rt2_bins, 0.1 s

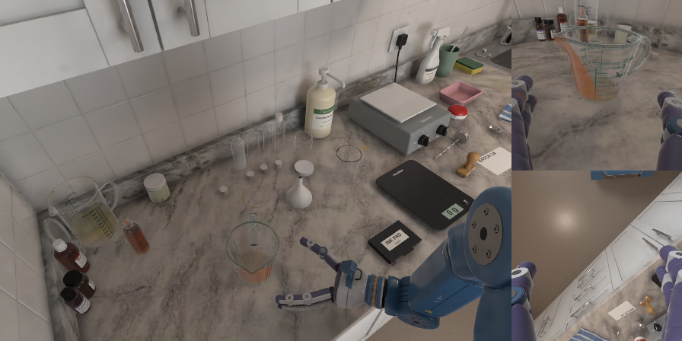R 547 -225 1243, 0 0 -100, 0 100 0, 126, tips 0 -75 146, 12 74 147, -12 74 147. L 471 446 981, 18 96 -21, 98 -18 0, 126, tips 0 75 146, 12 -74 147, -12 -74 147. Camera 148 428 1606, 68 19 -70, 22 -97 -5

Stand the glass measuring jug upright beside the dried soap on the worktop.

0 128 128 128 128 128 128 0 128 128 128 128 128 128 128 128 128 128 128 128 128 128 128 0 128 128 128 128 128 128 128 128 128
